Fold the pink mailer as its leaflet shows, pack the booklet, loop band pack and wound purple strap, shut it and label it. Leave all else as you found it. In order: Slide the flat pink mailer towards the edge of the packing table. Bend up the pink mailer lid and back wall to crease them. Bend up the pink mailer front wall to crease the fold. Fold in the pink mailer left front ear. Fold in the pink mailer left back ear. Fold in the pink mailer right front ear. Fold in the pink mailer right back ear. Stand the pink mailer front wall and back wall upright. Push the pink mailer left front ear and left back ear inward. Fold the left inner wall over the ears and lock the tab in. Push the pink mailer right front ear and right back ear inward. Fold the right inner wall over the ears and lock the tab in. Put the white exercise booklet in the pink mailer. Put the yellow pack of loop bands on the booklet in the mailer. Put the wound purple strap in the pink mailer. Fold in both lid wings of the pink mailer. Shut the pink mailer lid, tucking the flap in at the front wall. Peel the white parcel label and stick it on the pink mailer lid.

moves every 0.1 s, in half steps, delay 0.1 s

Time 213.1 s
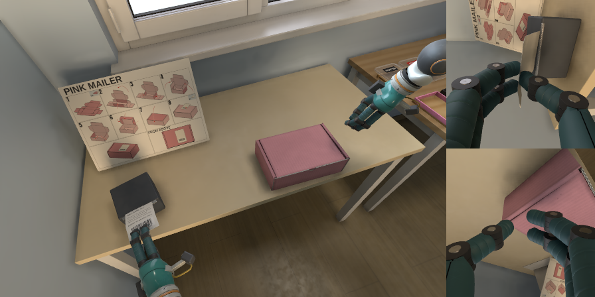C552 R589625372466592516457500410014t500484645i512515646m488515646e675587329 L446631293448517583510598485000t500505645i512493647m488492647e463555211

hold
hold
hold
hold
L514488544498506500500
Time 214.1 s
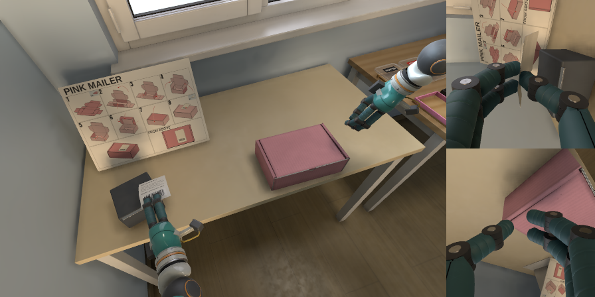C552 R589625372466593516457500410014t500484645i512515646m488515646e675587329 L452625313457520588508598482000t500505645i512493647m488492647e462557214

L554480586496514497500e494526540
L568486577498512498500e496528550
L584492568498508500500m500510495
L593498557496506499500
L600500550498506500500
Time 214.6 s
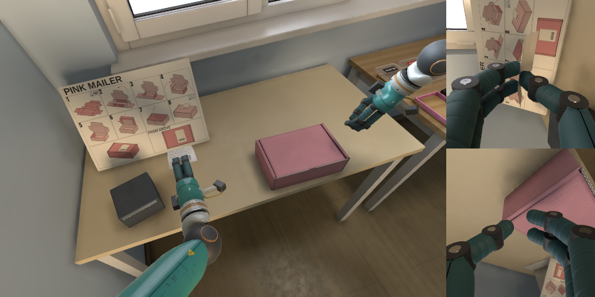C552 R589625372466593516457500410014t500484645i512515646m488515646e675588329 L469621336468522592507597479000t500505645i512493647m488492647e461565226

L602500549498506500500
L602500549496506499500
L603500545496506497500e523538580
L603502535e527532581
L608504523498502500500
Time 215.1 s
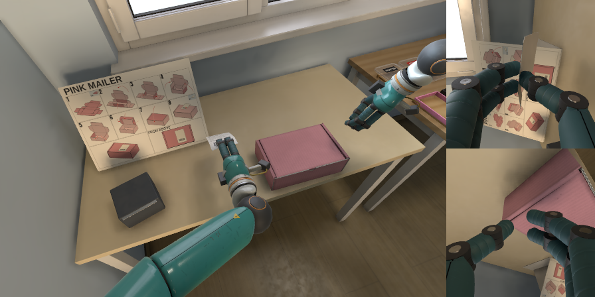C552 R589625372466593516457500410014t500484645i512515646m488515646e675587329 L497621349473526593507597475000t500505645i512493647m488492646e464577246

L610508512496502499500
L611504504496500499500e546540578
L615504498496500499500e555538580
L615504496496500499500e566538580
L615506496496500497500e574538578
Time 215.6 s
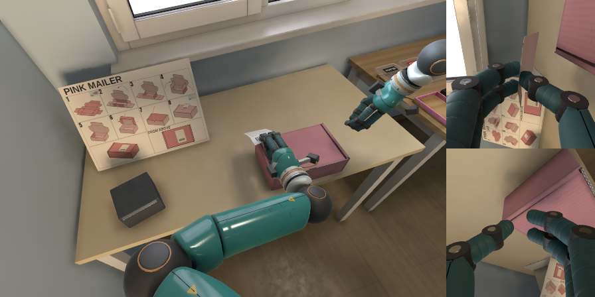C552 R589625372466593516457500410014t500484645i512515646m488515646e675587329 L527622352475529592507596472000t500505645i512493647m488492646e476588268

L613508496496500497500e581538573
L615504496496500499500e590534569
L607504497496500499500e590530559
L568502497e558516534
hold
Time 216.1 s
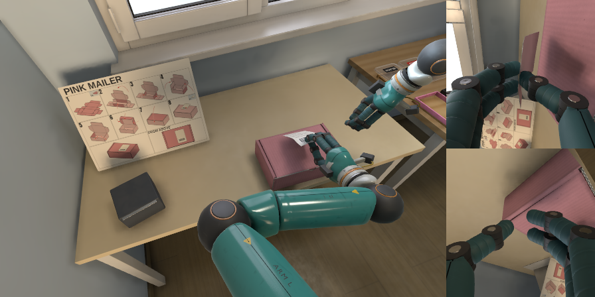C552 R589625372466592516457500410014t500484645i512515646m488515646e675587329 L558623351475532591508595469000t500505645i512493647m488492646e498597287

hold
hold
hold
hold
R451500502 L500520502
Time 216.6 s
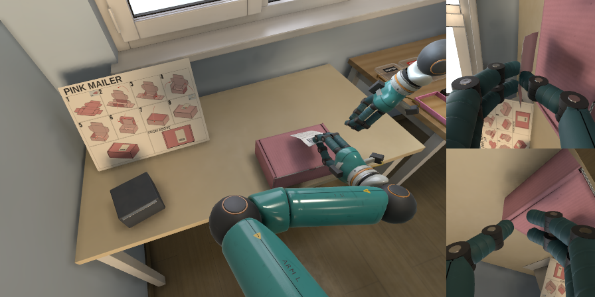C552 R589625372466592516457500410014t500484645i512515646m488515646e675587329 L560623351475532591508595469000t500505645i512493647m488492646e501598288

R400500502 L501538504
R382506499 L499542504
R391516495500498498500 L500534502498500500500
R412526493 L502526500
R433534491 L502520500
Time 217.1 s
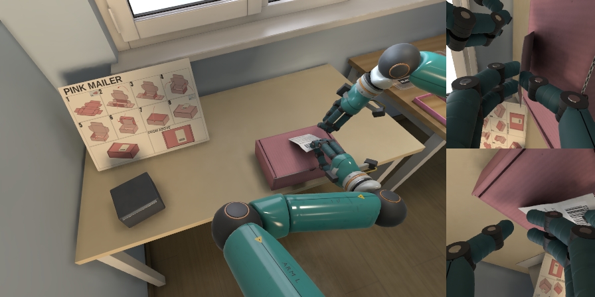C552 R567627372466593516458500409014t500484645i512515646m488515646e653587332 L560631351475533591508594468000t500505645i512493647m488492646e502602287

R456542493 L500514500
R476544495 L500508500
R493528496 Le500496502
R498510500
hold
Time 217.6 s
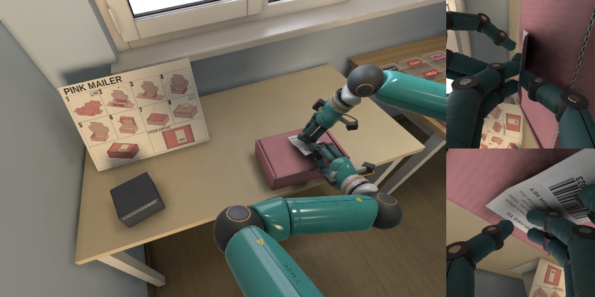C552 R556636370466593516458500409014t500484645i512515646m488515646e644591330 L561635351475533591508594468000t500505645i512493647m488492646e502604286

hold
hold
R500506500
R500514500498500502500
R500516500
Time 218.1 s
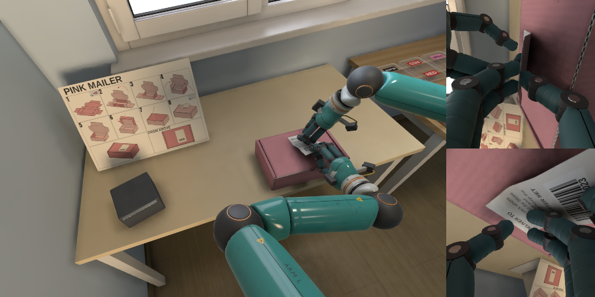C552 R556637370466593516458500409014t500484645i512515646m488515646e644591330 L561634351475533591508594468000t500505645i512493647m488492646e502603286

R500514500
R500514498
R500512498
R502514500i500502501
Ri500503502
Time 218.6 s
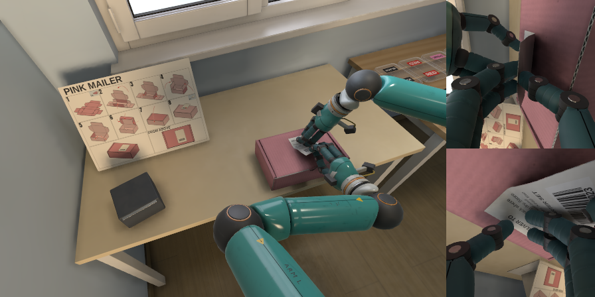C552 R556639370465592515458499409013t500484645i512513645m488515646e644593329 L561634351475533591508594468000t500505645i512493647m488493646e502603286

hold
Ri500504503
hold
Ri500505503
hold
Ri500506503
Lt500494497i500507497m500507496
Ri500507504 Lt500498499i500503499m500503499
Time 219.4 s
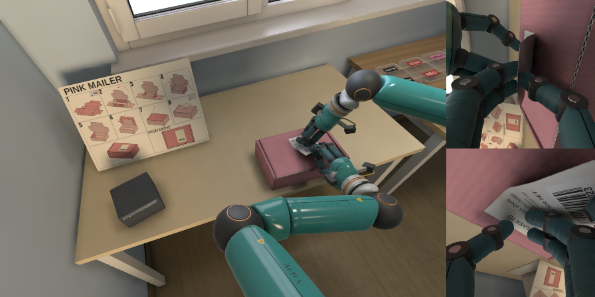C552 R556639370465592515458499409013t500484645i512513645m488515646e644593329 L561634351475533591509594468000t500505645i512493647m488493646e502604286

Lt500501500i500499500m500499500
Ri500508504 Lt500502500i500498500m500498500
Lt500503500i500496500m500496500
Lt500504500i500495500m500495500
Ri500509504 Lt500511500i500493500m500493500
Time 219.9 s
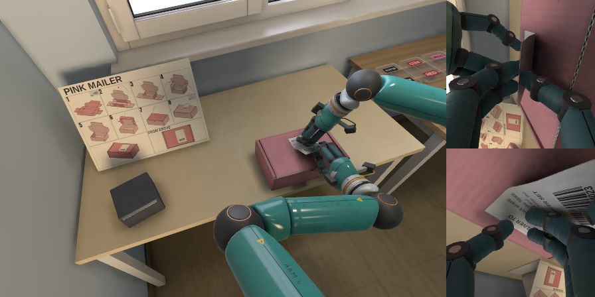C552 R556639370465592515458499409013t500484645i512513646m488515646e644593329 L561634351475533591508594468001t500508645i512490647m488490646e502603286

R502514500 Lt500512500m500495500
Lt500511500
Ri500510503 Lt500507500
hold
hold
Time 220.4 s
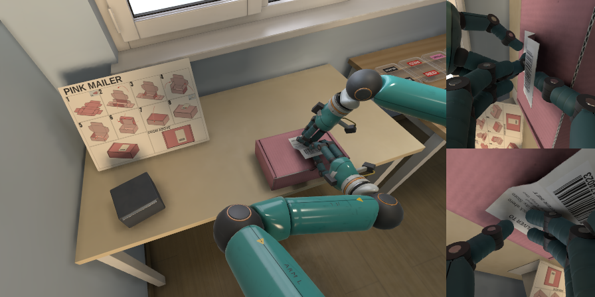C552 R556639370465592515458499409013t500484645i512514646m488515646e644593330 L561634351475533591508594468020t500521645i512484647m488484646e502603286

Ri500510504 Lt500499500
Ri500510504 Lt500498501
Lt500497501
Lt500497501
Ri500511504
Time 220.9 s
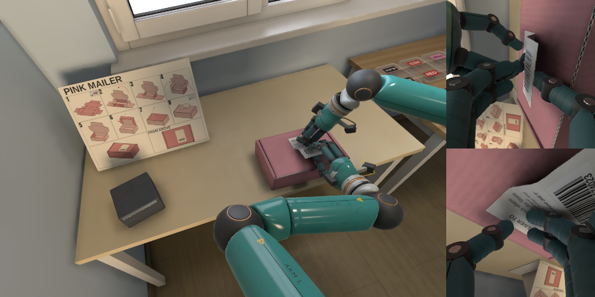C552 R556639370465592515458499409013t500484645i512514646m488515646e644593329 L561634351475533591508594468019t500520646i512484647m488484646e502603286

Lt500498500
R500514498 L500500500
L501498496t500499500
Ri500511504 L502498490502500498500
L503496486
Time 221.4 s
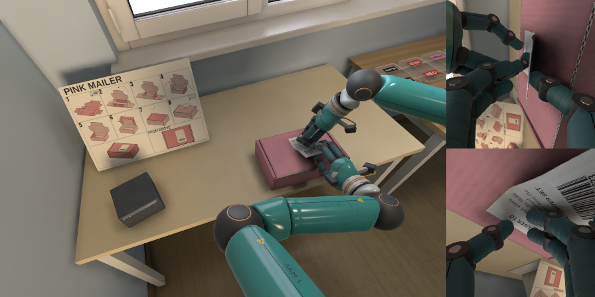C552 R556639370465592515458499409013t500484645i512514646m488515646e644593330 L561634350475533591508594468017t500518646i512484647m488484646e502604286

Ri500512504 L505494483
R500514500 L509490475
R500514502i500508503 L509490473t500496498
Ri500503502 L508494481t500494497
R502514502i500499501 L504496491t500493497
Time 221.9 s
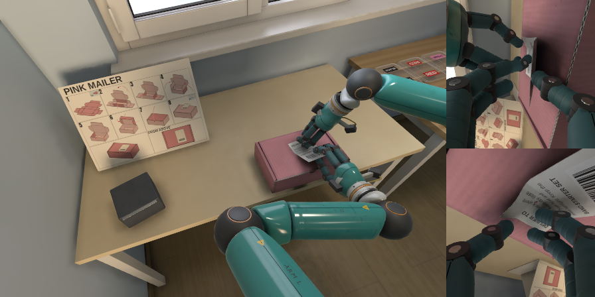C552 R556639370465593514459498409019t500484645i512525649m488515646e644593330 L562632346475532591509595469019t500520647i512484647m488484646e502605286

Ri500496500 L503498496e501492504
Ri500495500 Lt500493497
Ri500493499
Ri500491499
Ri500490498 Lt500494497
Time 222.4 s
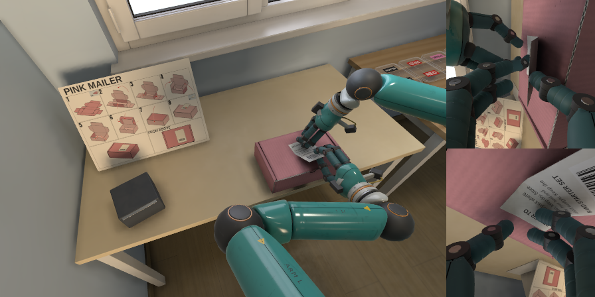C552 R555639370465593514459498409018t500484645i512524649m488515646e644593330 L562632345475532591509595469017t500518646i512484647m488484646e502604286

Ri500488498 L498498498
Ri500488498 L496498499
Ri500489498 L491500502t500500501
Ri500491498 L491502504t500503502
Lt500504502
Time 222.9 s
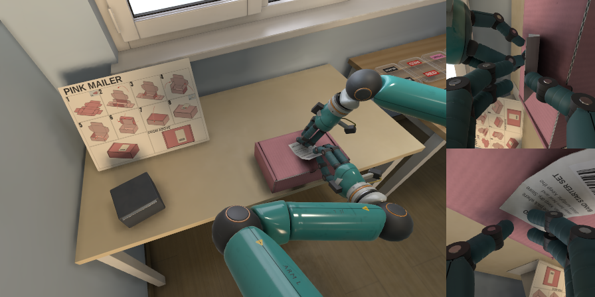C552 R555639370465593514458498409013t500484645i512514647m488515646e644593329 L561632345475532591509595469013t500514644i512484647m488484646e501604286

R503512505 L498502502
hold
R503512505i500498500
hold
R503514505i500499500
Ri500500501 L499502504
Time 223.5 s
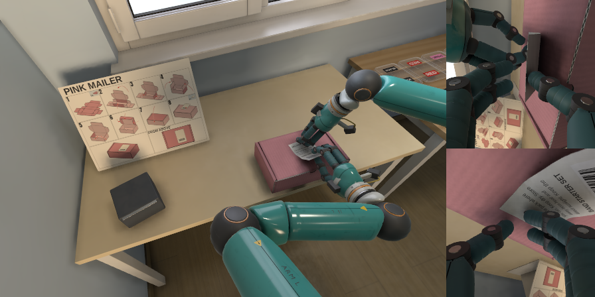C552 R555639370465593515458499409012t500484645i512512646m488515646e643593329 L560632345475532591509595469016t500517645i512484647m488484646e501603285

Ri500501501
hold
Ri500502501
Ri500502502
Ri500503502
L501502504
Ri500504502 L502504511
Ri500504503 L502506513
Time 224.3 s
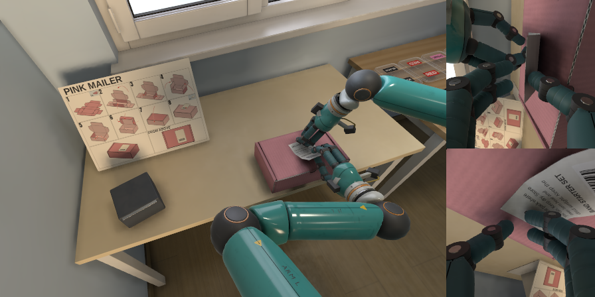C552 R555639370465593515458499409013t500484645i512512645m488515646e643593329 L560632346475532591509595469016t500517645i512484647m488484646e501603285

Ri500505503 L499506514
L500506510
Ri500505503
Ri500506503
hold
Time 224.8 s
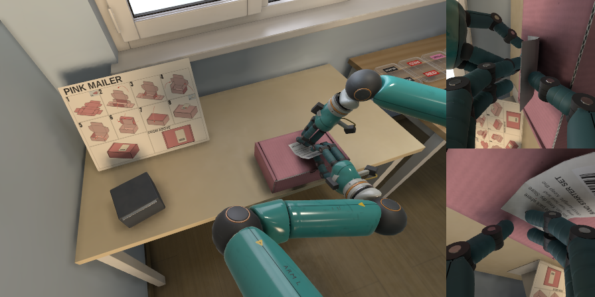C552 R555639370465593515458499409013t500484645i512513646m488515646e643593329 L561633348475532591509595469016t500517645i512484647m488484646e501604286

hold
Ri500507503 L500502502t500495500i500506499m500504500
L500504502
Ri500507504 L500504500t500495500i500506500m500504500
R502514500i500508504 L500504500t500495500i500505500m500505500
